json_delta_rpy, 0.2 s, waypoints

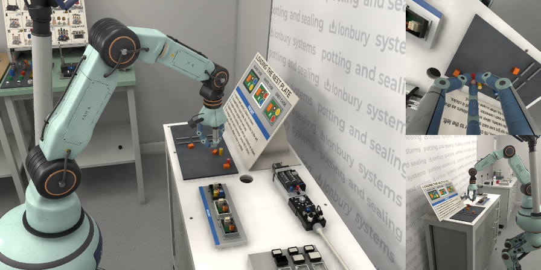R 437 187 93, 0 1 -100, -3 100 1, 8, tips 0 -12 146, 11 6 147, -10 6 147. Base. Camera 185 -920 845, 17 83 -53, 98 -20 0

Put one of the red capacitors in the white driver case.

{"arm": {"position": {"x": -2.0, "y": -53.8, "z": 0.0}, "rotation": {"roll": -0.5, "pitch": 0.1, "yaw": -0.1}, "grip": 0.00, "thumb": {"thumb_x": 0.0, "thumb_y": 4.0, "thumb_z": -1.9}, "index": {"index_x": -6.5, "index_y": -3.3, "index_z": -3.7}, "middle": {"middle_x": 6.3, "middle_y": -3.4, "middle_z": -3.7}}, "base": {"forward": -0.1, "left": 0.2, "turn_left": 0.0}}
